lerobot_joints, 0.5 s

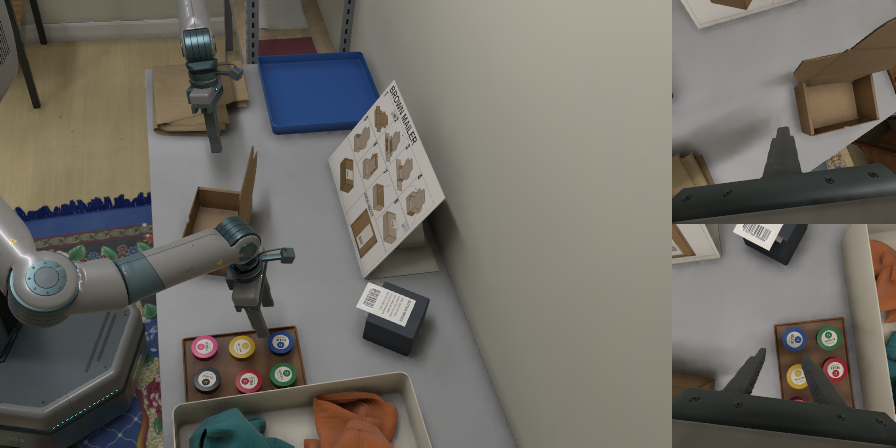R joints 62 37 -77 80 62 -71 42, 720 -259 863, 21 4 -98, 3 -100 -4, 66. L joints 69 52 -95 121 62 -61 73, 523 193 910, 17 -26 -95, -2 -97 26, 0. Torso joints 820. Base. Camera 837 -1083 2092, 0 67 -74, 99 9 9
{"right_j1.pos": 62.0, "right_j2.pos": 36.6, "right_j3.pos": -77.0, "right_j4.pos": 79.8, "right_j5.pos": 62.0, "right_j6.pos": -71.2, "right_j7.pos": 42.1, "right_grip.pos": 52, "left_j1.pos": 69.4, "left_j2.pos": 52.4, "left_j3.pos": -95.0, "left_j4.pos": 120.7, "left_j5.pos": 62.4, "left_j6.pos": -61.0, "left_j7.pos": 72.9, "left_grip.pos": 0, "t1.pos": 820.3, "forward.pos": 0.0, "left.pos": 0.0, "turn_left.pos": 0.0}

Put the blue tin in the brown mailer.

{"right_j1.pos": 62.9, "right_j2.pos": 33.7, "right_j3.pos": -77.1, "right_j4.pos": 71.8, "right_j5.pos": 61.2, "right_j6.pos": -70.0, "right_j7.pos": 38.0, "right_grip.pos": 52, "left_j1.pos": 69.5, "left_j2.pos": 52.5, "left_j3.pos": -95.0, "left_j4.pos": 120.8, "left_j5.pos": 62.4, "left_j6.pos": -61.1, "left_j7.pos": 72.9, "left_grip.pos": 0, "t1.pos": 820.3, "forward.pos": 0.0, "left.pos": 0.1, "turn_left.pos": 0.0}
